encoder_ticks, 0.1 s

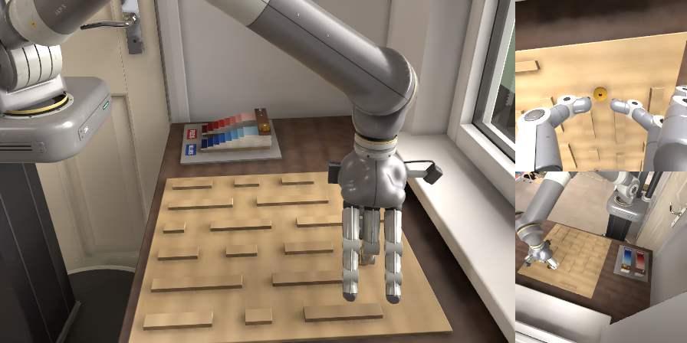R joints 34 53 21 72 -39 68 65, 688 -251 45, 0 0 -100, -7 -100 0, 29, tips 0 -27 158, 30 123 159, 0 25 160, -30 124 157. Torso joints 654. Camera 549 -877 548, -5 86 -50, 100 4 -2
2435,2656,2287,2872,1609,2818,2790,29,0,-27,158,30,123,159,0,25,160,-30,124,157,654

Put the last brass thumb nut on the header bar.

2435,2660,2286,2871,1609,2815,2791,29,0,-28,158,30,125,157,0,25,160,-30,124,158,654
